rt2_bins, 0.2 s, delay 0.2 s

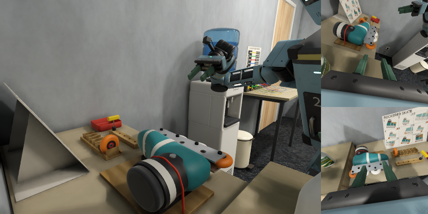R 506 -283 293, 81 32 -49, 38 -92 2, 46. L 459 126 222, 29 -83 -47, -91 -39 12, 39. Base. Camera 892 318 357, -36 -90 -25, -93 37 1

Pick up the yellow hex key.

0 145 141 105 124 144 120 150 128 128 128 128 128 128 166 128 128 128
